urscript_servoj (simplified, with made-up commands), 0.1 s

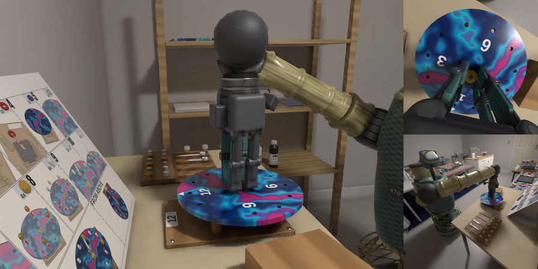R joints 120 13 81 86 -61 -91 -113, 709 135 80, 0 -1 -100, -6 100 -1, 21. Torso joints 247. Camera 889 598 284, -23 -94 -25, -97 24 -2
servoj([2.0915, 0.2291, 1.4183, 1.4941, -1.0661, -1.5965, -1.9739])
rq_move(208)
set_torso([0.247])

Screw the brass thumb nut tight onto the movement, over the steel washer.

servoj([2.0924, 0.2289, 1.4165, 1.4936, -1.0646, -1.5956, -1.9656])
rq_move(219)
